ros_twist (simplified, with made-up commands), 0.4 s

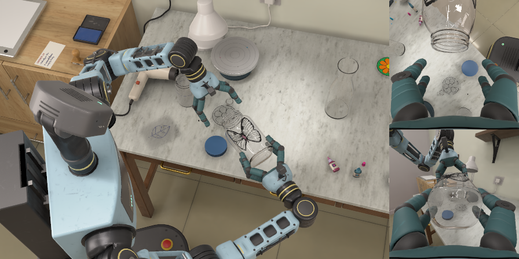R 482 78 199, -32 95 3, 95 32 4, 72, tips 19 -43 131, 19 46 131, -19 46 131, -19 -44 131. L 419 247 197, 34 -39 -86, -92 -31 -22, 99, tips 19 58 131, 19 -58 131, -19 -58 131, -19 58 131. Camera 264 -606 1501, 4 52 -85, 97 -22 -9

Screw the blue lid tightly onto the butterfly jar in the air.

right_twist: {linear: {x: -0.002, y: -0.054, z: 0.063}, angular: {x: 0.56, y: 0.14, z: -0.30}}
right_gripper: {position: 0.057}
right_thumb: {thumb_x: 0.000, thumb_y: 0.000, thumb_z: 0.000}
right_index: {index_x: 0.000, index_y: 0.000, index_z: 0.000}
right_middle: {middle_x: 0.000, middle_y: 0.000, middle_z: 0.000}
right_ring: {ring_x: 0.000, ring_y: 0.000, ring_z: 0.000}
left_twist: {linear: {x: -0.046, y: -0.038, z: -0.141}, angular: {x: 0.54, y: 0.47, z: 0.00}}
left_gripper: {position: 0.100}
left_thumb: {thumb_x: 0.000, thumb_y: 0.000, thumb_z: 0.000}
left_index: {index_x: 0.000, index_y: 0.000, index_z: 0.000}
left_middle: {middle_x: 0.000, middle_y: 0.000, middle_z: 0.000}
left_ring: {ring_x: 0.000, ring_y: 0.000, ring_z: 0.000}
